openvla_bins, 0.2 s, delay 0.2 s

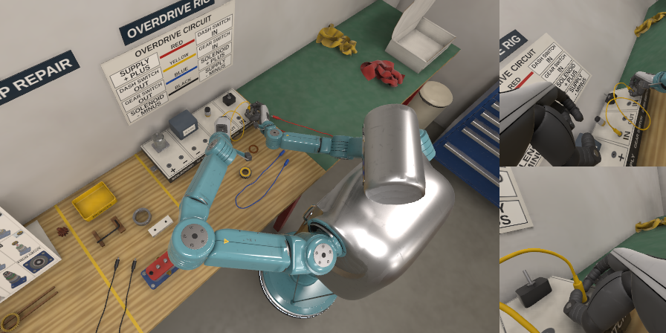R -10 -259 1384, -78 -25 57, 46 -84 27, 0, tips 26 38 106, 18 58 109, 6 45 63. L -95 -109 1054, -14 17 98, 2 99 -17, 13, tips 18 -28 107, 17 -67 108, 6 -44 74. Base. Camera 1141, 8 -47 -88

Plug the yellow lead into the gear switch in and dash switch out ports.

128 128 128 128 128 128 15 127 125 128 127 131 128 128 128 128 128 128 128 128 128 128 32 128 128 128 128 128 128 128 128 128 128 128 128
